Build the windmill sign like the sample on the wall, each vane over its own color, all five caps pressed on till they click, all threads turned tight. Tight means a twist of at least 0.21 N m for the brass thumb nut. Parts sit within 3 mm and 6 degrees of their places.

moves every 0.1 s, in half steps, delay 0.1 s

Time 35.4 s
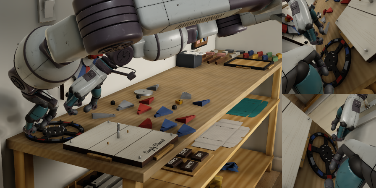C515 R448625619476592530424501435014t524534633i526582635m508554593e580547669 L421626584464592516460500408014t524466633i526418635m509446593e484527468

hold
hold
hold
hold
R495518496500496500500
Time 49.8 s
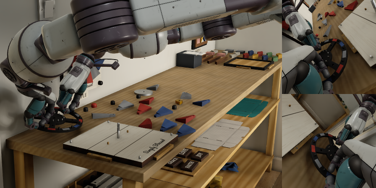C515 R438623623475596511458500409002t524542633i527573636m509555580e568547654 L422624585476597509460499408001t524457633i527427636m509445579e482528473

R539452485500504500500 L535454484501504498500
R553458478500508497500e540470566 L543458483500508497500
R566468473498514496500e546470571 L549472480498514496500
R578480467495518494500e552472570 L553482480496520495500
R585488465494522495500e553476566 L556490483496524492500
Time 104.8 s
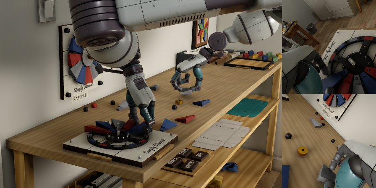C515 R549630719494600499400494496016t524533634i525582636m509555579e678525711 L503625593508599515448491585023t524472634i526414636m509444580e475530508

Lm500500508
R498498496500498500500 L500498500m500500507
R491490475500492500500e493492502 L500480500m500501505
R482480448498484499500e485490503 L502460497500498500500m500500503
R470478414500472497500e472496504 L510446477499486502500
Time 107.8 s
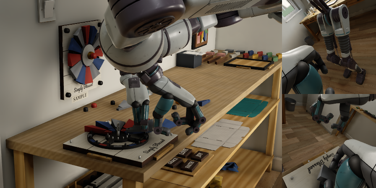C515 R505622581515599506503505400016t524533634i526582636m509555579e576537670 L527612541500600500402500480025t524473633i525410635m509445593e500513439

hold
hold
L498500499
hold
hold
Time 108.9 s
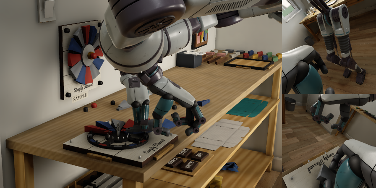C515 R504622581515599506504505400016t525532634i526582636m509555579e576538670 L527612541500600500402500480025t524473633i525410635m509445593e500513438

R498508503
hold
R500500500502500501500
R500500500
hold
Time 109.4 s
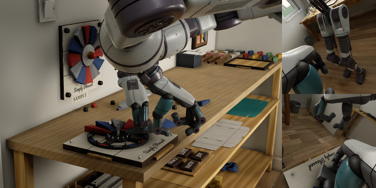C515 R504624582516599505509504400016t525532634i526582636m509555579e576540668 L527612541500600500402500480025t524473633i525410635m509445593e500513438

hold
R500502500
hold
R500504500t501516494i504481489
R500504500
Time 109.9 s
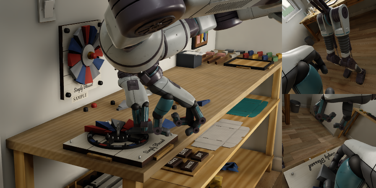C515 R504624582515599505509504400016t525532634i526582636m509555579e576540668 L527612541500600500402500480025t524473633i525410635m509445593e500513438

R500506500
R500504500
R500504500
hold
hold
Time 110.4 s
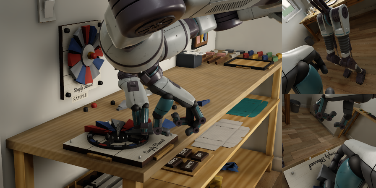C515 R504625582515599505509504400016t525532634i526582636m509555579e576540668 L527612541500600500402500480025t524473633i525410635m509445593e500513438

hold
R500502500t501517494i504480489
Rt501513496i503484492
R500502500t500505499i501494498
Rt500499500i500501500
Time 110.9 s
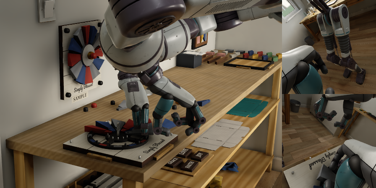C515 R504626582515599505508504400016t525532634i526582636m509555579e576541668 L527612541500600500402500480025t524473633i525411635m509445593e500513438

hold
Rt500499500i500501500
Rt500498500i500501500
Rt500497500i499504500m500499503
Rt500496499i499506499m500500507
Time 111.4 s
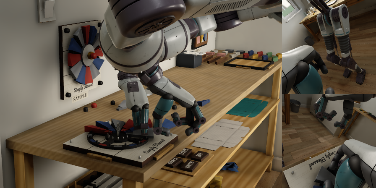C515 R504626582515599505509504400019t524530634i525583636m509555579e576541668 L527612541500600500402500480025t524473633i525410635m509445593e500513438

Rt500498499m500498509
Rt500499500i500502499m500499509
R500498500m500500507
R500480500
R501460506t500498500i500502500e500474513
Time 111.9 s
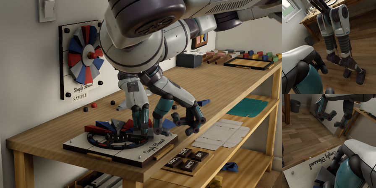C515 R504625582515599505509504400024t524527633i525589635m509554591e576541668 L527612541500600500402500480025t524473633i525410635m509445593e500513438

R502450530500508500500t500497500i500503500e516464535
R505454562499520502500e540468556 L502500504t500502500i500498500
R510474599498532503500t500499500e570482577 L505504529500506500500
R512494625498540503500e589490581 L512506563499514502500
R513512637496544502500e597500580 L518514597499522502500
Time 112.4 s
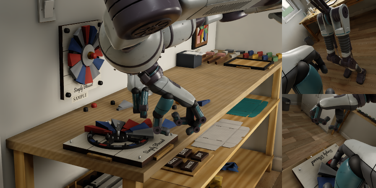C515 R505616595514599503493504400028t524525633i525591635m509554592e583533678 L528613544500600501401500483028t524475633i525409635m509445593e499514440

R511512640498544503500e598496573 L523516621499526502500
R510510637498544503500e597496565 L525518631500528500500
R512508635499544504500e596494556 L525516631502530501500
R516508633499544504500e593494549 L525516631502530501500
R516510633501542506500e590494544 L528518630502530501500
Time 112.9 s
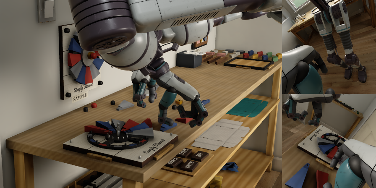C515 R507618630511599496455501411028t524525633i525591635m509554592e607533696 L533617575499600500400499507028t524475633i525409635m509445593e481526475

R514510635501542506500e585492538 L527518632502528501500e478532670
R513510634501544506500e580492531 L525518631500528503500e490528667
R513508634502544504500e573492526 L524516630500528503500e502524664
R513510634502544504500e567494521 L527516629502530501500e513526659
R513510634502544504500e561492519 L527518629502530501500e523522657
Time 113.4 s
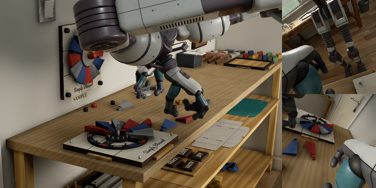C515 R510621664505600493425499434028t524525633i525592635m509554592e628531705 L540621608498600500405498532028t524475633i525409635m509445593e476535519

R513508634504544505500e556490516 L527516629502528501500e534518653
R513508634504544505500e549490512 L525516628503528502500e543516647
R514508632504544505500e543490510 L524516622503528502500e550512638
R514510632503544502500e534490508 L520514602502524504500
R512510631505544504500e525490507 L514510574500516503500
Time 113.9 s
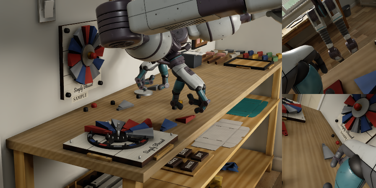C515 R513623698499600493405497468028t524525633i525592635m509554592e642529709 L546626641498600501416498555028t524475633i525409635m509445593e485540557

R511508630505544504500e518488503 L506506538502508501500
R511508630505542504500e510488503
R510506631506544502500e502488501
R511512630506544502500e493490502
R510508631506544502500e484488501
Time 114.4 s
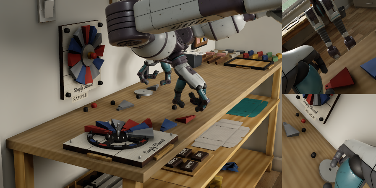C515 R516626732496600497400496506028t524525633i525592635m509554592e646527710 L548627647498600502419497559028t524475633i525409635m509445593e490540568

R511510627506542502500e478490498 L499500502
R509508603506534502500e477494497
R505504575504524501500
R501502538503514500500
hold
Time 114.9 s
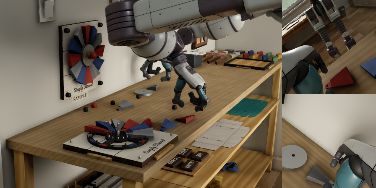C515 R518627758494600501406494534028t524525633i525592635m509554592e642526710 L547627648498600502419497559028t524475633i525409635m509445593e490540568

hold
R498500499
hold
hold
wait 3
R494504485 L490504487500502500500
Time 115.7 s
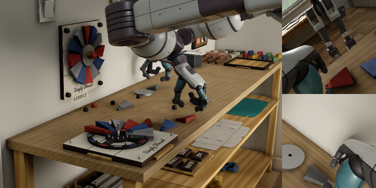C515 R518627759494600502407494535028t524525633i525592635m509554592e641526710 L547627648498600502419497559028t524475633i525409635m509445593e490540568

R489510471502500501500 L481512473
R487520467 L479522468502504501500
R490526474 L484530475
R495534484 L490534487
R499532494e485510496 L494532495
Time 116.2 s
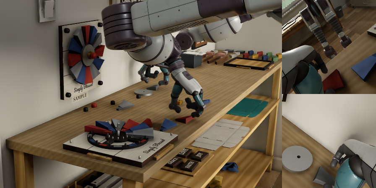C515 R516632753494600503407493535028t524525633i525592635m509554592e639526709 L544631642497600503421496561028t524475633i525409635m509445593e488542563

R500520500e490504497 L498520499
Re496500499
hold
hold
Rt500504500i500497500 Lt500497500i500504500
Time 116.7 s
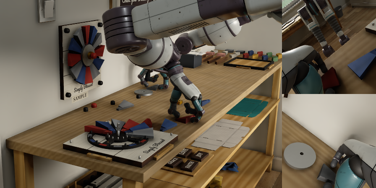C515 R516635752493600503407493535028t524525633i525592635m509554592e638527709 L543635642497600503421496561028t524475633i525409635m509445593e489544563

Rt500505500i500495500 Lt500495500i500505500
Rt500505500i500495500 Li500505500
Rt500503500i501495500 Lt500496500i501505500
Rt500502500i501495500 Li501505500
Rt500502500i501495500 Lt500498500i501505500
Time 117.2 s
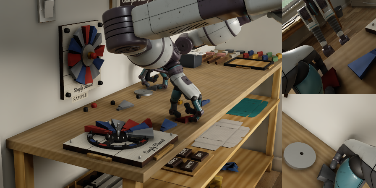C515 R516635752494600503407493535019t524530634i526585635m509554592e638527709 L543635642497600503421496561019t524470633i525415635m509445593e489544563

Rt500502499i500495500 Lt500502500i500501500
Rt500499500i499500500 Lt500497499i500505498m500500498
Rt501505498i501494498m500500499 Lt501490497i501509496m500501496
Rt501512496i502489495m500499496 Lt501485495i502514494
Rt501516494i503484492 Lm500500496
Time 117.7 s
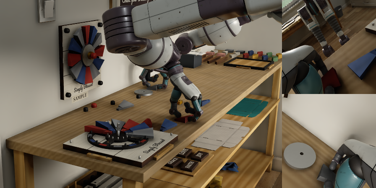C515 R516635752493600503407493535016t524532633i526582635m509554592e638527709 L543635642497600503421496561016t524469634i526419635m509446590e489544563

Rm500500496 Lt502483494i503516494m500500496
R500498500t501517494i503482492m500500496 L500498500t502482493i503517493m500500496
R500490500m500500496 L500492500m500500496
R499480502m500500496 L500482500m500500496
R499468502 L500470500m500500496e493480502
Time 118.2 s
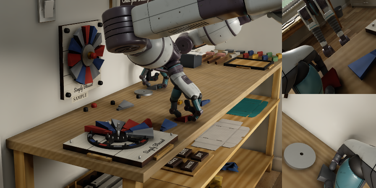C515 R516634752494600503407493535015t524532634i526582636m509554585e638527709 L543634642497600503421496561016t524469635i526419635m509446584e489544563

R500472500t502517493m500500496 L501472498
R501484498 Lm500499497
L500498500
Rm500501498
hold
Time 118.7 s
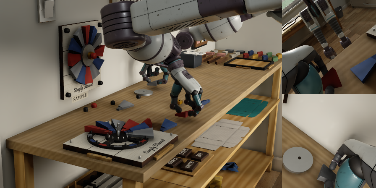C515 R516630752494600503407493535015t524533634i525582636m509554580e639524710 L543630642497600503421496561016t525468635i526419635m509445579e487541562

hold
L491488483497488500500
L480476464497472500500
L461474439497454500500
L452480422496442499500e455484375
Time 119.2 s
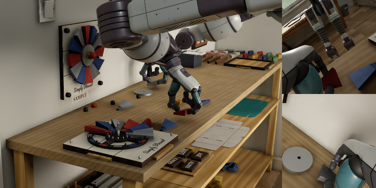C515 R516630753493600503407493535016t524533634i525582636m509555579e639524710 L541626637496600501414496551016t525468635i526419635m509445579e485540557

L446482410494434498500e457480356
L446480410494432498500e466478347
L444482412494430498500e475480342
L444482412494432498500e485476342
Ri504481490m500501500 L444482412494432498500e495472342
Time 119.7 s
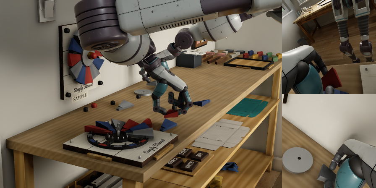C515 R516630752493600503407493535016t524533634i525582636m509555579e639524710 L527622615498600494400498495016t525468635i526419635m509445579e476535522

L444480409495432496500t501482491e508470342
L444482409496432495500e518468342
R500500500 L444482409496432495500e529466345
L446484410496434495500e537464354
L446486413496434495500
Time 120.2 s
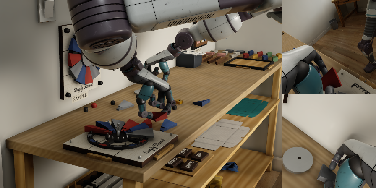C515 R516630752494600503407493535016t524533634i526582636m509556579e639524710 L513617592506599491421499439016t525468634i526419635m509445579e478527482

L448498417498438496500
L455510425498444496500
L466528446500460497500
L482540468500478497500
L491532488500492500500
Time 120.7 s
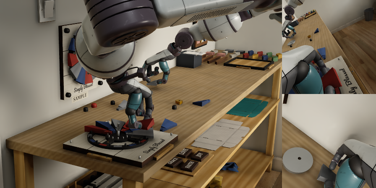C515 R516629752493600503407493535016t524533634i526582636m509556579e639524710 L503619574513599494457500410016t525468634i526419635m509445579e490520454

L497514498
hold
L501500498
hold
hold
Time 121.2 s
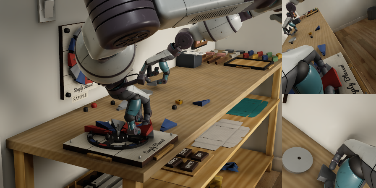C515 R516630753494600503407493535016t524533634i526582636m509556579e639524710 L502622573513599494458500409016t525468634i526419635m509445579e491521453

L497504500500502500500
L498508499500504500500
L498508499
L500506500
Rt503516494
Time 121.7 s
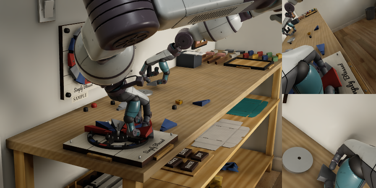C515 R516630753494600503407493535016t524533634i526582636m509556579e639524710 L502623573513599494457500410016t525468634i526419635m509445579e490521453

hold
hold
L502502501
hold
L502506501
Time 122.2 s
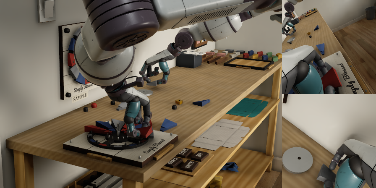C515 R516630753494600503407493535016t525532634i526582636m509556579e639524710 L502624573513599494457500410016t525468634i526419635m509445579e490522454

L500506500
L500508500
L500506500
hold
hold
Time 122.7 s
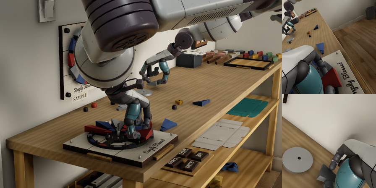C515 R516630753494600503407493535016t525532634i526582636m509556579e639524710 L502625573513599494457500410016t525468634i526419635m509445579e490522454

hold
L500502500t500481490
Lt500485494i502513495
L500502500t500495498i501505499
Lt501501500i500500499
Li500499500
Lt501502500
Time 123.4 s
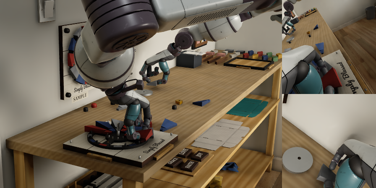C515 R516630753494600503407493535016t525532634i526582636m509556579e639524710 L502626573513599494457500410016t524468635i526419636m509445579e490522454

Lt500502500i500499500
Lt500504500i500497500
Li499494500m500501505
Lt500501499m500501508
Lm500502509
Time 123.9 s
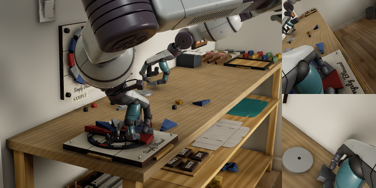C515 R516630753494600503407493535016t525532634i526582636m509556579e639524710 L502626573513599494457500410023t525473634i525415636m509445580e490522454

L500498500m500500508
L500482500
L502464501500498500500t500501500i500499500m500499503
L506452512502488501500t500503500i500497500m500499502
L511454521500474503500e505478486
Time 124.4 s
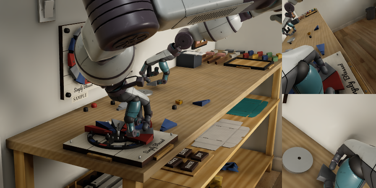C515 R516630753494600503407493535016t525532634i526582636m509556579e639524710 L502622574513599494457500410024t524472634i525412636m509446591e490521453

L518474532500462503500
L520496536502458504500
L523512538500456503500
L523514538499456504500i500500499e498528509
L522512540501456506500e501544508
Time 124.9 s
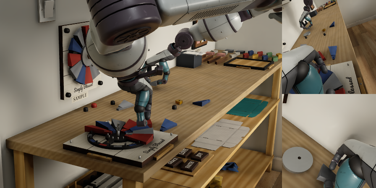C515 R516630752494600503407493535016t525532634i526582636m509556579e639524710 L506617581512599498487499401028t524475634i525409636m509445593e491519452

L523514538501454506500e502554514
L525514542499450507500e496560528
L526514548498446506500
L528516552498440506500
L530518556497436508500
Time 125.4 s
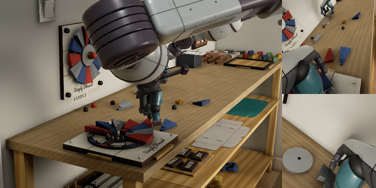C515 R516629752493600503407493535016t525532634i526582636m509556579e639524710 L512620592509600500529498404028t524475634i525409635m509445593e490533458

L532518560497434508500
Ri503481489 L534518561495432506500e497610622
L534518561494432508500e504608635
L535518560492434507500e514606642
L528516552494442505500e522590628
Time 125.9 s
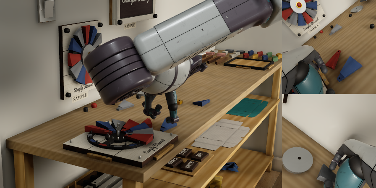C515 R516630752494600503407493535016t525532634i526582636m509556579e639524710 L520624607505600501576497436028t524475634i525409635m509445593e488557483

L523514538492454504500
L514508524495472504500
hold
hold
hold
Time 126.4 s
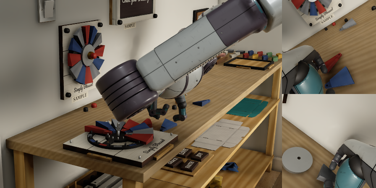C515 R516630753494600503407493535016t525532634i526582636m509556579e639524710 L524626615503600499594497465028t524475634i525409635m509445593e492572504

L500502503
L507506518
L511510531498502499500
L512520534498504499500
L508528529
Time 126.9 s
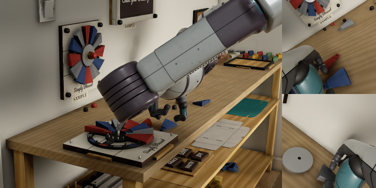C515 R516630752494600503407493535016t525532634i526582636m509556579e639524710 L525628618503600499593497464028t524475634i525409635m509445593e493573508

L505534516500502500500e506510515
L502532507
L500520500
Rt501516495i504481489
L500500500
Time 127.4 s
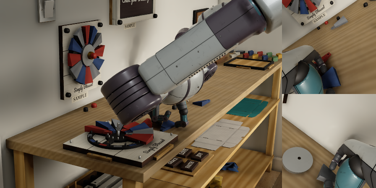C515 R516630752494600503407493535016t525532634i526582636m509556579e639524710 L526635622503600498593496463028t524475634i525409635m509445593e495576511

Lt500498500i500501501
Lt500494500i500505501
hold
Li501505500
Lt500498500i501505500
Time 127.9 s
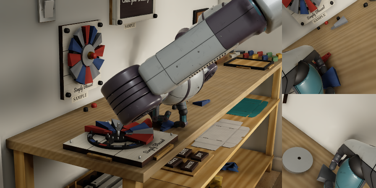C515 R516630753494600503407493535016t524532634i526581636m509556579e639524710 L526635622503600498593497463022t524471634i525413635m509445593e495576511

Li501505500
Lt500498500i501505500
Lt500499499i500503499
Lt501492496i501508496m500501497
Lt501485494i502514493m500501496
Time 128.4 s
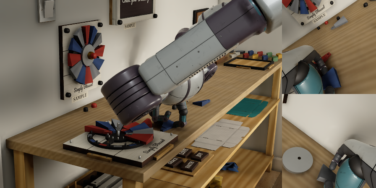C515 R516630753494600503407493535016t524532634i526581636m509556579e639524710 L526635622503600498593497463018t524469634i526418636m509445593e495576511

Lt502484494i503514493
L500494500t501482493i503517493m500500496
L500486500m500500496
L500474500m500500496
L500470500m500500496
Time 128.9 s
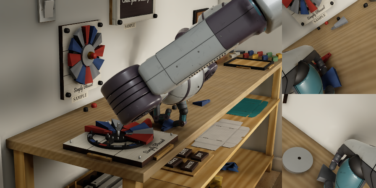C515 R516630752494600503407493535016t524532634i526581636m509556579e639524710 L526633622503600498593497463016t525468634i526419635m509446587e495576511

L500478500
Lm500500496
hold
hold
L497472498500504500500m500499498e488482499
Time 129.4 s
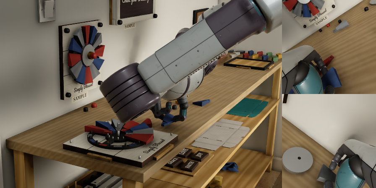C515 R516630753494600503407493535016t524532634i526581636m509556579e639524710 L526629622503600498593497463015t524468634i526419635m509446581e494575511

L493444489500512500500e475464486
L484422472503532500500e463434443
L475422450504552498500e460410398
L465428437504564498500e464392363
L463444433505568496500e479388350
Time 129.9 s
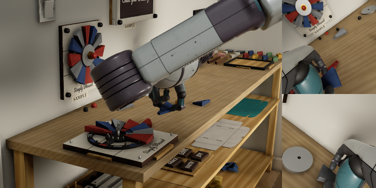C515 R516630753493600503407493535016t524532634i526581636m509556579e639524710 L524616617502600499583498444016t524468634i526419635m509445579e488563501

L463460433506568495500e497388351
L465470435505568494500
L463474436505568494500
L462476438505566494500
L464478442505560494500
